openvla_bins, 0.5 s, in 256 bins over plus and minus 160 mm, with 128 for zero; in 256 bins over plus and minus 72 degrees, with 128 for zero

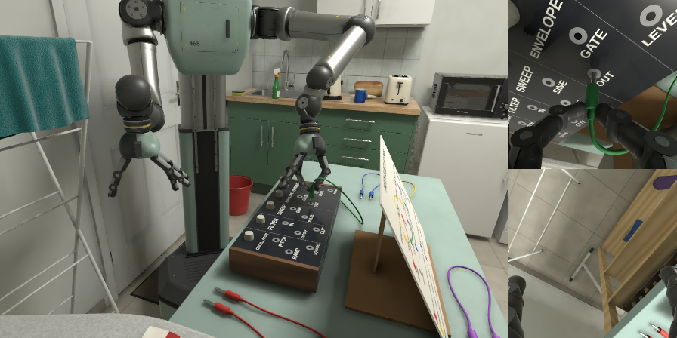R -272 47 774, -2 93 36, 96 -8 27, 126, tips 0 -76 145, 23 103 129, 0 74 147, -23 103 129. L 167 47 884, 3 100 -9, 99 -2 16, 6, tips 0 11 144, 23 -88 140, 0 -12 146, -23 -89 140. Base. Camera 1281, 1 -93 -36

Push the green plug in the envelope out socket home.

128 128 128 128 128 128 255 128 128 128 128 128 128 128 128 128 128 128 128 127 136 132 128 128 128 0 128 128 128 128 136 132 128 128 128 128 127 127 128 128 128
